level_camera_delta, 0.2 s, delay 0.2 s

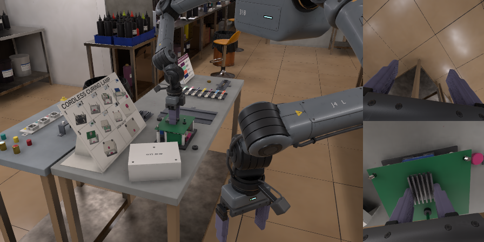R -30 600 1239, 0 100 1, 32 -1 95, 39. L 137 527 516, 0 100 0, -91 0 -41, 94. Base. Camera 693, 0 44 90, 100 0 0

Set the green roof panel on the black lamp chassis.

R500511500500500500461 L500500500500500500500
